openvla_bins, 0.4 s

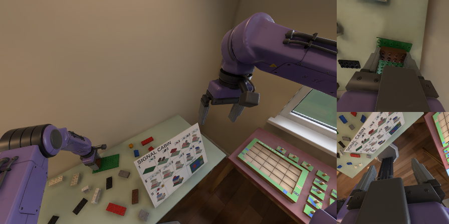R 158 19 362, 0 76 65, 99 -7 9, 94. L -469 336 738, 0 75 66, -27 -63 73, 62. Base. Camera 769, 0 -76 -65

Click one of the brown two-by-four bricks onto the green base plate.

128 128 128 128 128 128 255 128 129 129 128 128 128 143 128 128 128
